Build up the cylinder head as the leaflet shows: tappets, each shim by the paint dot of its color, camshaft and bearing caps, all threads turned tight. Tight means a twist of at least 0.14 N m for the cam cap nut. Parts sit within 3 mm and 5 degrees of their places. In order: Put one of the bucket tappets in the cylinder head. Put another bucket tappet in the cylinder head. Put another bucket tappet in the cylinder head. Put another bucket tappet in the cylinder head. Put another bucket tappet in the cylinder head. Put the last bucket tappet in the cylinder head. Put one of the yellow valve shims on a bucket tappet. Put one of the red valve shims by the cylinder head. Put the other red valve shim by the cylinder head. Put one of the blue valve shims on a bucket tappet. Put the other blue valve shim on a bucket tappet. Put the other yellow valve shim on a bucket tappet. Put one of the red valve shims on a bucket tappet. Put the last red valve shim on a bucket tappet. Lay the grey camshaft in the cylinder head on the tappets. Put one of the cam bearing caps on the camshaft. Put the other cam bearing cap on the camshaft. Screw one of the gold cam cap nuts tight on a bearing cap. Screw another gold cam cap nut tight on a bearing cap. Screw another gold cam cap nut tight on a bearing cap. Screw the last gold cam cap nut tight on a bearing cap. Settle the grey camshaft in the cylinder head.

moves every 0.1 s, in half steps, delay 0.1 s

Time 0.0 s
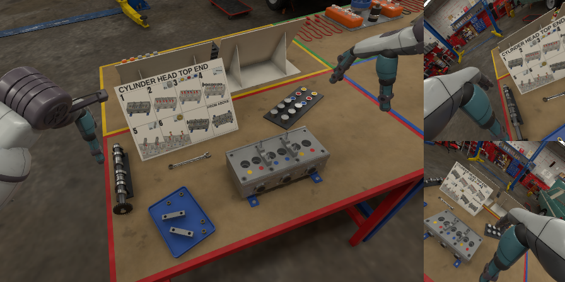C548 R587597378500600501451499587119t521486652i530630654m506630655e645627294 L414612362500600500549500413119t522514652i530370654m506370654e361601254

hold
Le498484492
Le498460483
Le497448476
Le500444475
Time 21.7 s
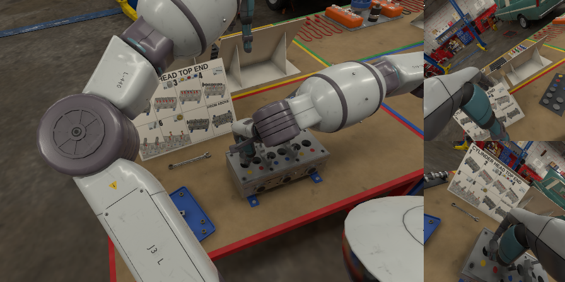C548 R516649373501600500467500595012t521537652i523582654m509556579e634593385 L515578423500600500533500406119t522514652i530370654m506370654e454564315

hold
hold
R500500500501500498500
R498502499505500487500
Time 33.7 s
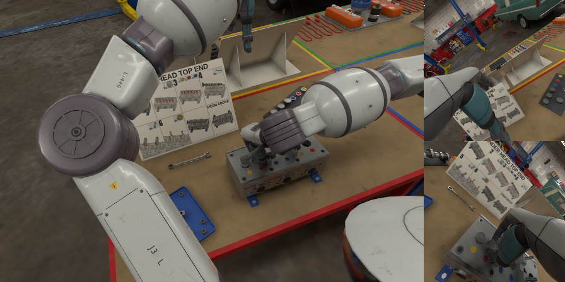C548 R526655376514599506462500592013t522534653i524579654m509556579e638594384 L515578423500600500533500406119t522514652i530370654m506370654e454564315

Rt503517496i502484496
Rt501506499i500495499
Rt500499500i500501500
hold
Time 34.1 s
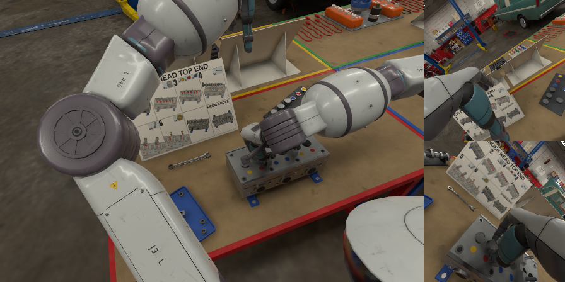C548 R526655376514599506462500592014t522534653i523580655m509556579e638594384 L515578423500600500533500406119t522514652i530370654m506370654e454564315

Rt500499500
Ri500501500
Rt500498500i500503500
Rt500493500i499508500m500499504
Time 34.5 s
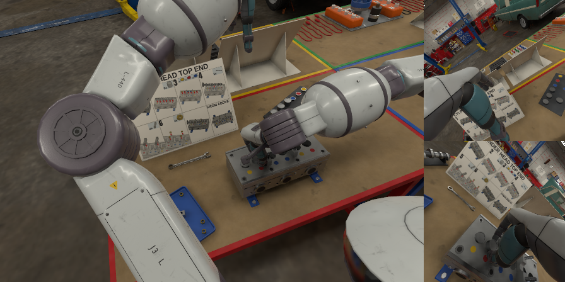C548 R526655376514599506462500592017t522532653i523582655m509556579e638594384 L515578423500600500533500406119t522514652i530370654m506370654e454564315

Rt500490500i498512500m500499508
Rt500493500i498512500m500498509
Rt500497500i499507500m500500508
Ri499500500m500500506
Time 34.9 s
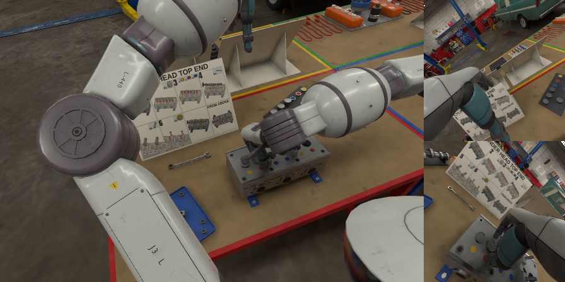C548 R526655376514599506462500592030t521524653i522593655m509554586e638594384 L515578423500600500533500406119t522514652i530370654m506370654e454564315

R499496502i500497500
R496476507
R490456515m499500501e499474493
R477456533e491478495
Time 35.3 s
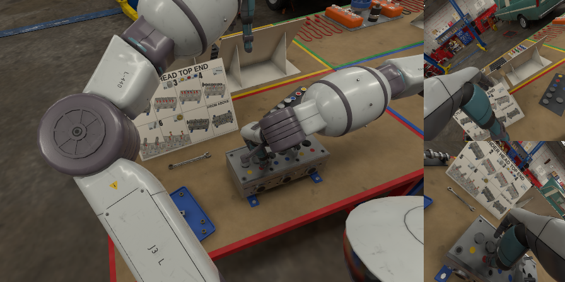C548 R526652377514599506462500592030t521523653i522592655m509554592e638591384 L515578423500600500533500406119t522514652i530370654m506370654e454564315

R469468549e485488499
R469484554499500502500e486498501
R472494551
R481502560500502504500
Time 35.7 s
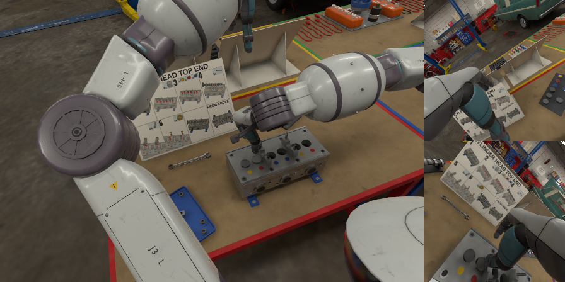C548 R520646385514599505462501592030t521523653i522592655m508554592e636590384 L515578422500600500533500406119t522514652i530370654m506370654e454564315

R495508572499502506500
R518516585499502506500e538528502
R538526589501502507500e556530498
R555532587500502509500e569536494
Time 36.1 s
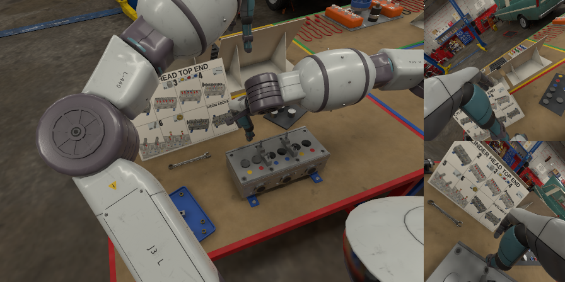C548 R519648400511599504463501593030t521523653i522592655m508554592e638594385 L515578423500600500533500406119t522514652i530370654m506370654e453564315

R567534582498502508500e575538491
R572536577499504506500e577536487
R571534575499504506500e574538485
R568536575499502506500e568536484
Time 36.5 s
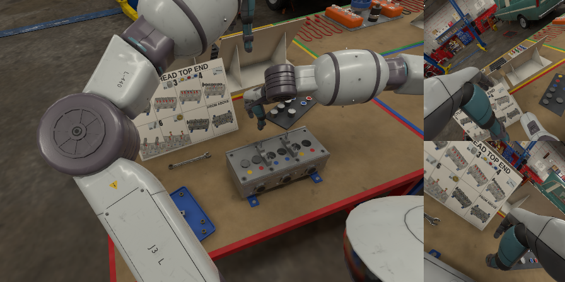C548 R532654419506600502465500594030t521523653i522592655m508554592e653602383 L515577423500600500533500406119t522514652i530370654m506370654e454564315

R566530579499502506500e559532484
R559526575499502506500e546530486
R549524570499502506500e533526490
R536516560e520514493
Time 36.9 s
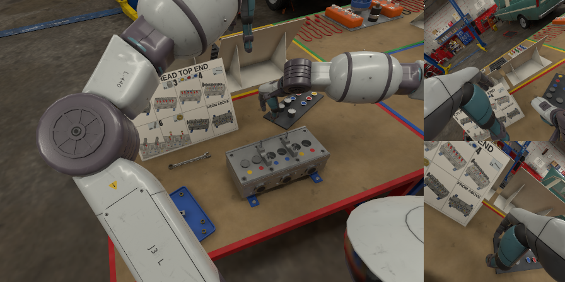C548 R547662437502600500466500594030t521523653i522592655m508554592e667610379 L515578423500600500533500406119t522514652i530370654m506370654e453565315

R528510554501502503500e511506497
R524514552
R523522554
R518534542
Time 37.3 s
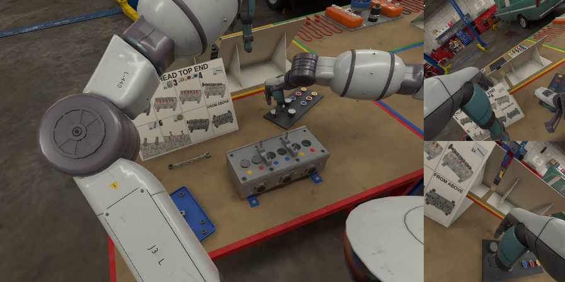C548 R552664448500600500467500594030t521523653i522592655m508554592e668612379 L515577423500600500533500406119t522514652i530370654m506370654e454564315

R512538525
R504526509
hold
hold
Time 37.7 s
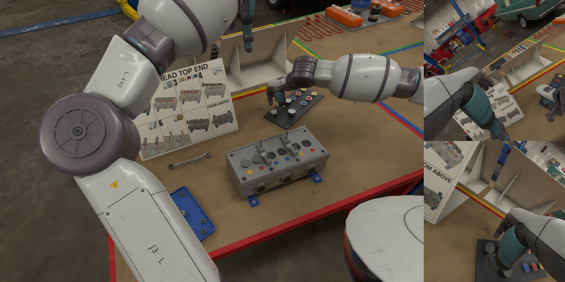C548 R555671455500600500467500594030t521523653i522592655m508554592e668616379 L515578423500600500533500406119t522514652i530370654m506370654e454564315

hold
R503512499t500501500i500498500
R503526499t500505500i501495500
R502528501t500508500i501492500
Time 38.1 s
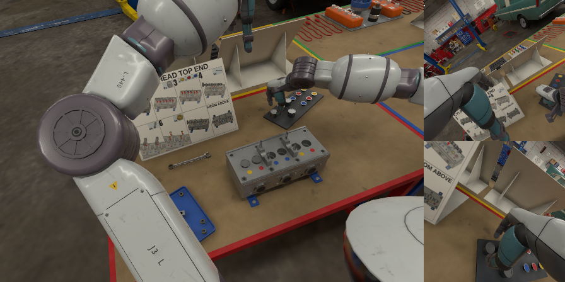C548 R555672454500600500467500594030t521523653i522592655m508554592e669616379 L515577422500600500533500406119t522514652i530370654m506370654e454564315

R500520500t500511500i501490500e500500500
R498510499t500511500i501489500e500500500
R498502499t500508500i500495500
Rt500499500i500499500
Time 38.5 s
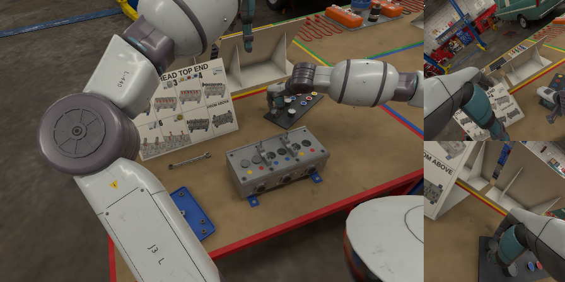C548 R555676454500600500467500594015t521533653i523582655m508554592e669617380 L515578423500600500533500406119t522514652i530370654m506370654e454564315

R500498500t501506498i501491497m500500499
R500492500t502515495i503482494m501500496
R500480500t502522493i503477493
R499462493i503479493m500500496
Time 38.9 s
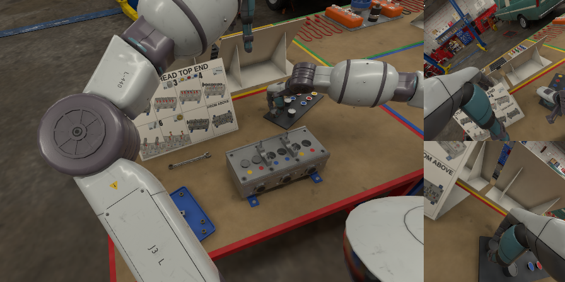C548 R555676454500600500467500595013t521534653i523580654m508554591e669617379 L515578423500600500533500406119t522514652i530370654m506370654e454564315

R496446482t502522494m500500496e502472496
R492442464m500500496e506466494
R490446451m500500496
R490456451
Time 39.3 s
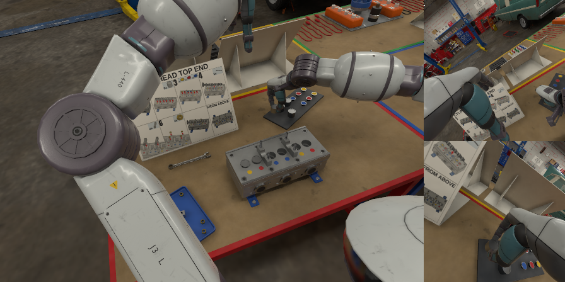C548 R554664449500600501467499595012t521535653i523580654m509554585e670611378 L515578423500600500533500406119t522514652i530370654m506370654e454564315

R488464455m500500496
R487466448
R484464437m500500496
R481458422e500474496
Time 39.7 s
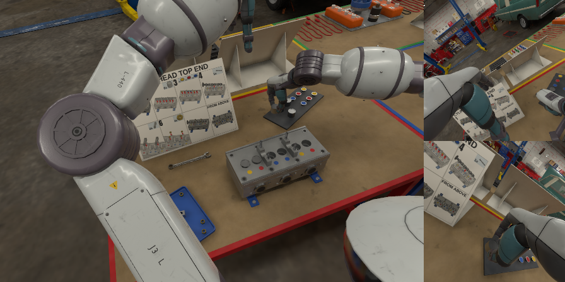C548 R552657439500600501467499595012t521535653i523580654m509554581e671609377 L515578423500600500533500406119t522514652i530370654m506370654e454564315

R479458412m500501498e498468495
R480464414e496468495
R480472423
R482476436
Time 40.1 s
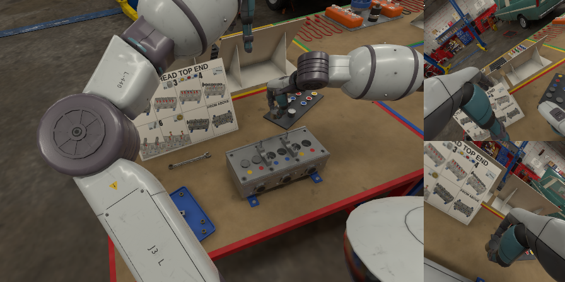C548 R548649421500600501467499595012t521535653i523580654m509555579e671603376 L515578422500600500533500406119t522514652i530370654m506370654e454565315

R486484445
R486484442
R482480431e483478502
R480480419e481470501
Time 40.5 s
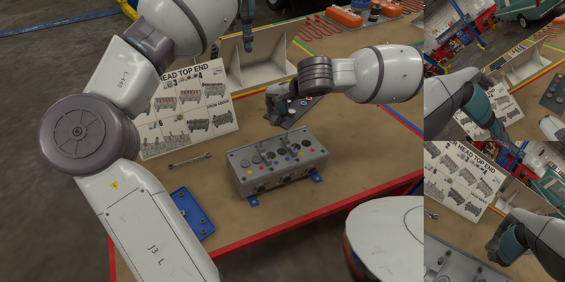C548 R544644405500600501467499595012t521535653i523580654m509555579e669599376 L515578423500600500533500406119t522514652i530370654m506370654e454564315

R480482414
R484492423
R490502438
R491518450
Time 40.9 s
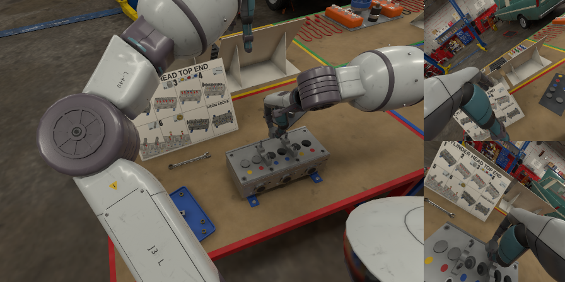C548 R541641388500600501467499594012t521535653i523580654m509555579e664595377 L515577422500600500533500406119t522514652i530370654m506370654e454564315

R493532458e483502507
R497542471e491504504
R499540486e497512505
R500524496
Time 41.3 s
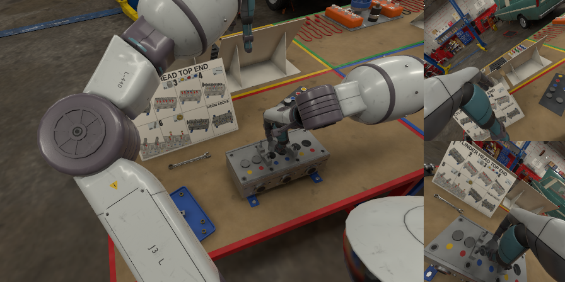C548 R540647381500600501467499595012t521535653i523580654m509555579e662595378 L515578423500600500533500406119t522514652i530370654m506370654e454564315

R500510500
hold
hold
R498500499501500498500
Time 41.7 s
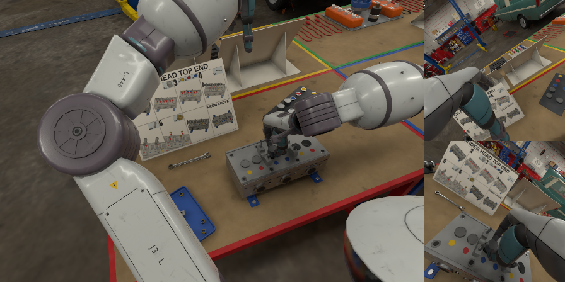C548 R540651380500600500467500594012t521535653i523580654m509555579e662597379 L515578423500600500533500406119t522514652i530370654m506370654e454564315

R494502499504500488500
R488506496507500479500
R488508496507500479500
R492508498505500487500
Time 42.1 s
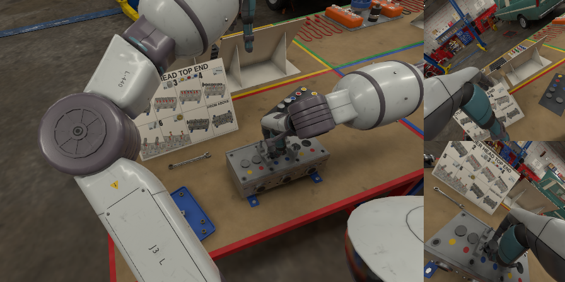C548 R539652380508600503467500594012t521535653i523580654m509555579e656594380 L515577423500600500533500406119t522514652i530370654m506370654e454564315

R497506501
R498504499
R500502500498500508500
R504504500493500521500
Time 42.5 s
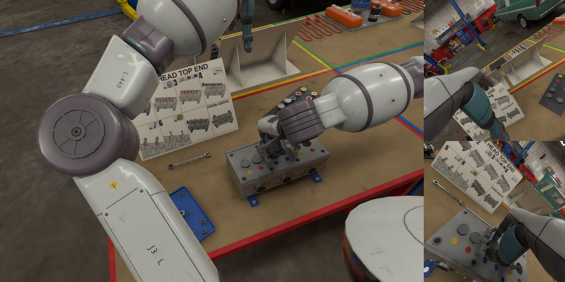C548 R538653380514599505467500595012t521535653i523580654m509555579e651593381 L515578423500600500533500406119t522514652i530370654m506370654e453564315

R510506503491500525500t504522494m500501500
R508508502494500515500e537516490
R502508501e514502496
R498506499
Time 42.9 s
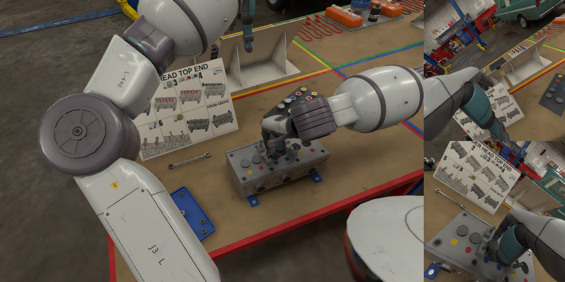C548 R539654380501600500467500595013t522535653i523580654m509556578e660598380 L515578423500600500533500406119t522514652i530370654m506370654e453564315

R500504500
hold
R500502500
hold
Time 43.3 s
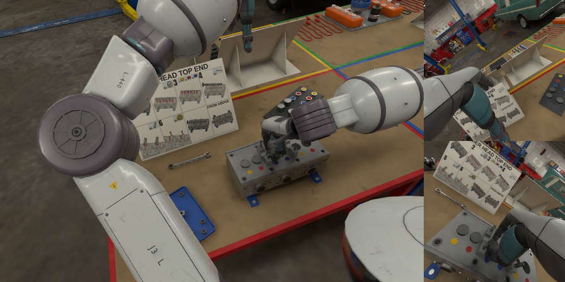C548 R539655380500600500467500595013t522535653i523580654m509556578e661599380 L515578423500600500533500406119t522514652i530370654m506370654e454564315

hold
Rt502512497i502488497
Rt500501500i500499500
Rt500499500i500501500
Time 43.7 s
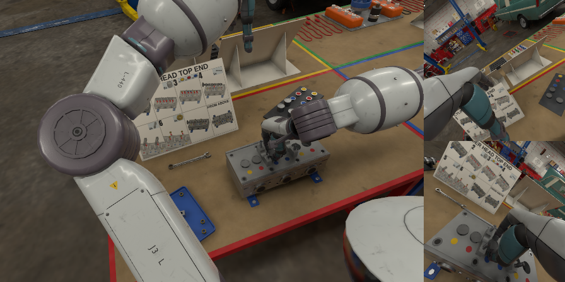C548 R539655380500600500467500595013t522535653i523580654m509556578e661599380 L515578423500600500533500406119t522514652i530370654m506370654e454564315

hold
Rt500499500i500500499
Ri500501500
Rt500496500i499504500
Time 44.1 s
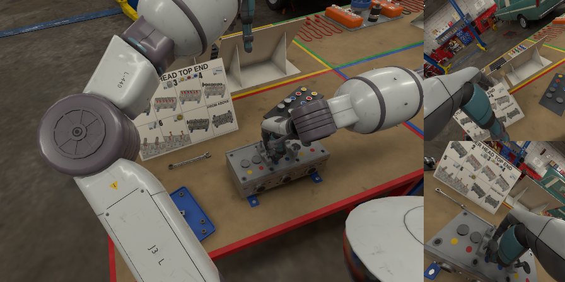C548 R539655380500600500467500595016t521533653i523582654m509556578e661599380 L515578423500600500533500406119t522514652i530370654m506370654e454564315

Rt501491499i499510500m500499506
Rt500491500m500498509
Rt500495500i499506500m500498509
Rm500500507
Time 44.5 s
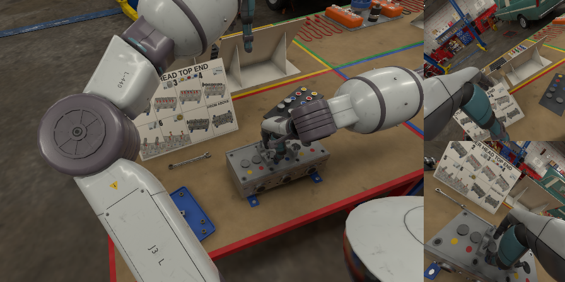C548 R539655380500600500467500595027t522525653i522590654m509555584e661599380 L515578423500600500533500406119t522514652i530370654m506370654e454564315

Rm500500506
R501488503
R504460509
R511442522
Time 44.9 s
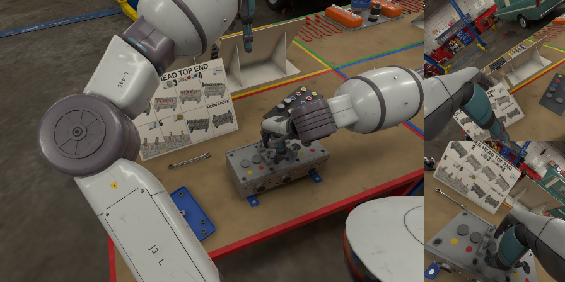C548 R539653380500600500467500595029t521524653i522592654m509554592e661598379 L515578423500600500533500406119t522514652i530370654m506370654e454565315

R519442537501504498500
R523454546502506496500e518480487
R523466546502506496500e514480487
R522474548502506496500
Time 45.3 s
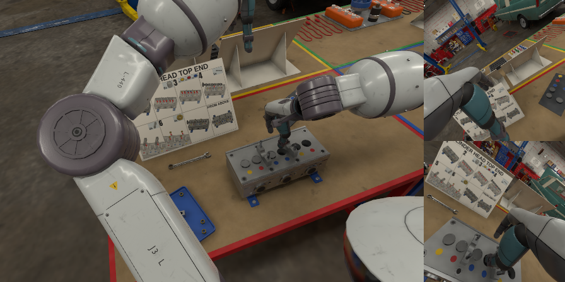C548 R542643387501600501470500595029t521524653i522592654m509554593e665594377 L515577423500600500533500406119t522514652i530370654m506370654e454564315

R526476557500508496500
R529480564501508494500
R533490565503508495500
R530500562502508496500
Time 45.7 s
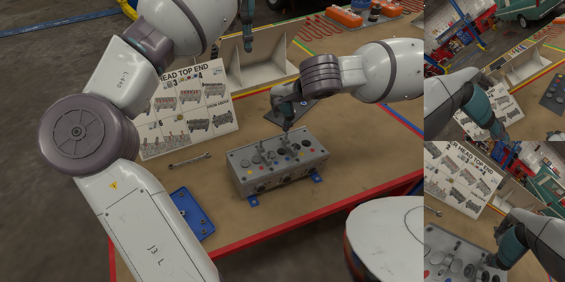C548 R548637399505600501475500597029t521524653i522592654m509554593e668593375 L515578423500600500533500406119t522514652i530370654m506370654e453564315

R528506554502506496500e512504495
R526514553503506495500e508506498
R528524558503508495500e510510499
R532534567503508495500
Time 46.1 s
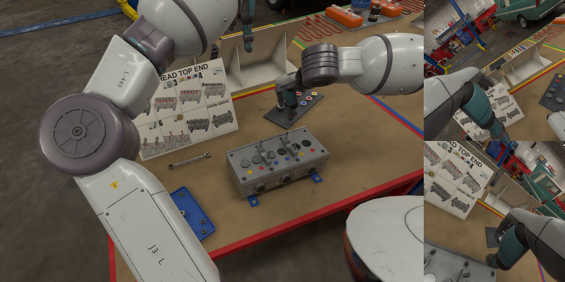C548 R555639414509600501481500598029t521524653i522592654m509554593e671596375 L515577423500600500533500406119t522514652i530370654m506370654e454564315

R534542575503510495500
R534546573501510494500
R529544564501508494500
R523538554502506496500e501514503
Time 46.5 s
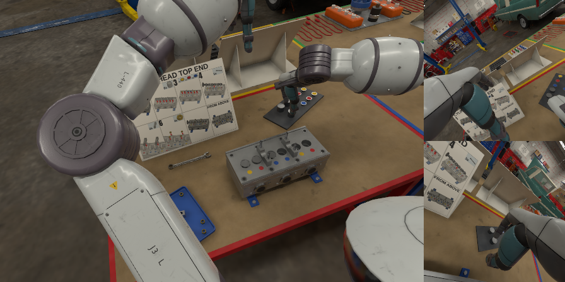C548 R563648430513599501488501599029t521524653i522592654m509554593e671601376 L515578423500600500533500406119t522514652i530370654m506370654e454564315

R521532545504504497500e502508501
R521532545
R524540552
R529550559500502500500
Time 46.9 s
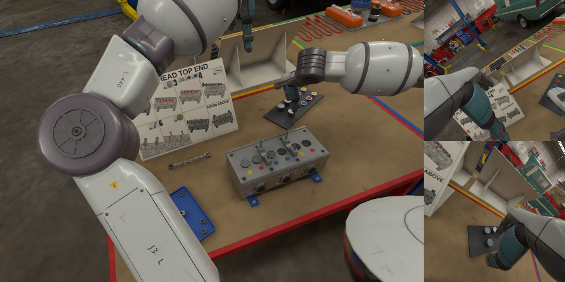C548 R567654439515599502490500600029t521524653i522592654m509554593e672603376 L515577423500600500533500406119t522514652i530370654m506370654e454564315

R529554559
R522556548
R513550530e504516500
R507538513
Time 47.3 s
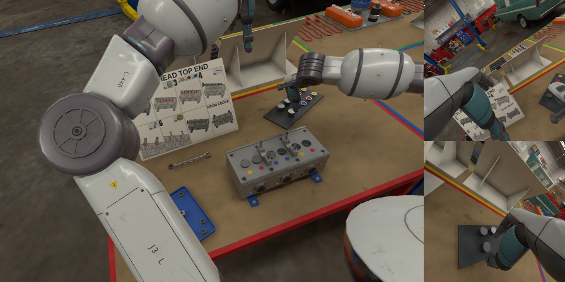C548 R573666451515599501491501600029t521524653i522592654m509554593e673609377 L515578423500600500533500406119t522514652i530370654m506370654e453564315

R503516504
hold
hold
hold
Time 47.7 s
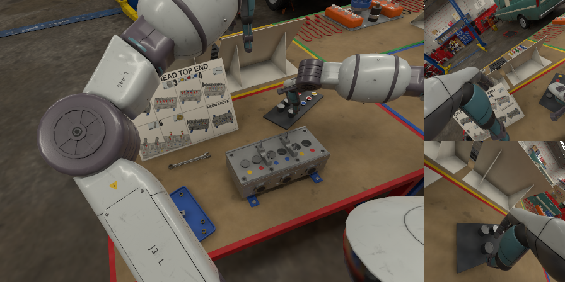C548 R573671453515599501491500600029t521524653i522592654m509554593e673611377 L515577423500600500533500406119t522514652i530370654m506370654e454564315

R500514500t500503500i500498500
R502528501t500506500i501494500
R502530501t500510500i501491500
R500522500t500511500i501489500
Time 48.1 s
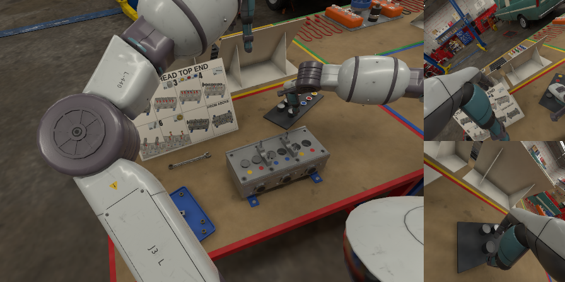C548 R574674453515599501491500600023t522528653i522589654m509554593e673613377 L515578423500600500533500406119t522514652i530370654m506370654e454564315

R500512500t500503500i500496500
Rt500504499i500495499m500500499
Rt501512497i502488497m500500496
R500498500t502521494i503480494
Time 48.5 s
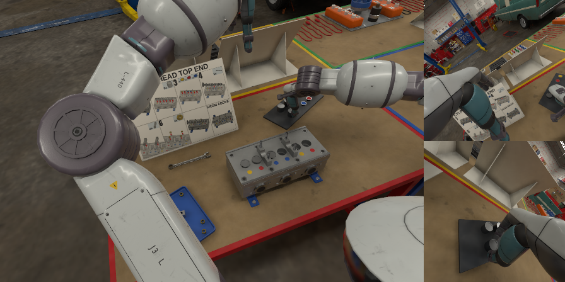C548 R574677453515599502491500600015t521533653i523582654m509554592e673613377 L515578423500600500533500406119t522514652i530370654m506370654e454564315

R500490500t502521494i503480494m500500496
R498478499t502522494i503479494m500500496
R495464493t502521494m500500496
R492452482m500500496e499474497 Le500500500
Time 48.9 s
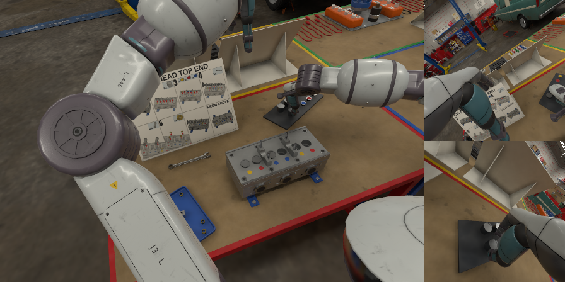C548 R574674453515599502491500600011t521536653i523581654m509554587e673612377 L515578423500600500533500406119t522514652i530370654m506370654e454564315

R485442465m500500496e500470496
R476436448500498500500e497470496
R470434434500494500500m500500496e496466495
R467432426498492499500
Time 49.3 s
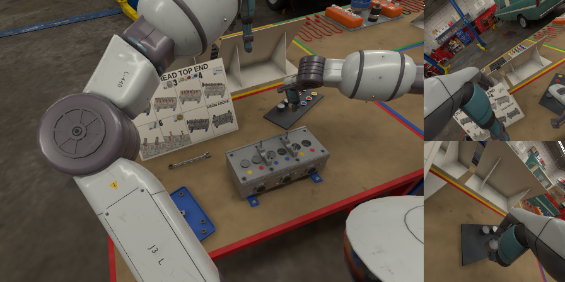C548 R570661444514599502490499599011t521536653i523581654m509554582e673605376 L515577423500600500533500406119t522514652i530370654m506370654e454564315

R465434422498490499500
R463434421498488499500m500502498
R464436419498488499500e490466497
R462438418498488499500e486460497
